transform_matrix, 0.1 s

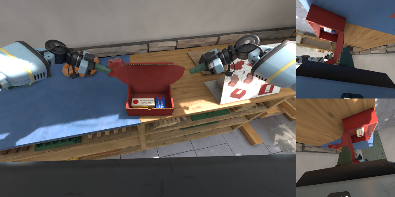R 600 -232 197, 15 75 -65, -98 17 -3, 0. L 629 193 184, 13 -80 -58, 99 16 0, 0. Base. Head -1 53. Camera 171 -3 558, 60 -1 -80, -3 -100 0
right matrix: -0.088 -0.985 0.150 0.600 -0.641 0.171 0.748 -0.232 -0.762 -0.030 -0.647 0.197; gripper: 0.000
left matrix: -0.097 0.987 0.129 0.629 0.573 0.162 -0.803 0.193 -0.814 -0.004 -0.581 0.184; gripper: 0.000
base: 0.000 0.000 0.000
head: -0.026 0.933

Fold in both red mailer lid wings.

right matrix: -0.098 -0.983 0.153 0.621 -0.565 0.182 0.805 -0.227 -0.820 -0.007 -0.573 0.186
left matrix: -0.098 0.987 0.129 0.630 0.572 0.161 -0.804 0.193 -0.814 -0.005 -0.580 0.183
head: -0.023 0.933
